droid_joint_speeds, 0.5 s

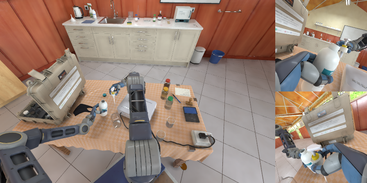R joints 35 81 2 45 56 104 -56, 711 -286 183, -56 77 -32, 81 59 0, 30, tips 13 18 104, 20 61 105, 5 61 105, -9 36 47. L joints 22 86 46 105 -56 -42 41, 688 -175 117, -8 -94 -32, -98 14 -16, 52, tips 14 -10 105, 16 -75 107, 3 -73 105, -11 -74 102. Torso joints 597. Camera 125 -52 829, 54 -44 -72, -63 -77 0

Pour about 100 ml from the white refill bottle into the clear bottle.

[0.00, 0.00, 0.00, 0.00, 0.00, 0.00, 0.00, 0.81, 0.000, 0.000, 0.000, 0.000, 0.000, 0.000, 0.000, 0.000, 0.000, 0.000, 0.000, 0.000, 0.05, -0.24, -0.11, 0.20, -0.41, 0.13, -0.09, 0.54, -0.002, 0.000, 0.000, 0.000, -0.002, 0.001, 0.000, 0.000, 0.000, 0.000, 0.000, 0.000, 0.000]
